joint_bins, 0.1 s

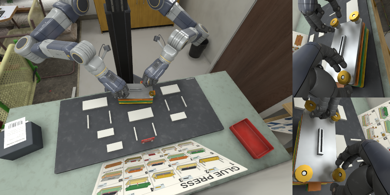R joints 45 70 -79 101 72 -67 0, 487 -87 108, 0 -1 -100, 62 79 -1, 35, tips 15 22 124, 24 71 126, 6 72 125, -10 40 66, -21 40 59. L joints 46 64 -74 103 78 -75 -18, 452 83 108, 0 0 -100, -38 93 0, 34, tips 15 -22 124, 24 -71 125, 6 -71 125, -10 -40 66, -22 -39 60. Torso joints 544. Base. Camera 870 -79 654, -51 18 -84, 25 97 5

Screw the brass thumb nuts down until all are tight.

128 128 128 126 130 128 122 92 128 128 128 128 128 128 128 128 128 128 128 128 128 128 128 128 126 128 129 125 128 132 92 128 128 128 128 128 128 128 128 128 128 128 128 128 128 128 128 128 128 128
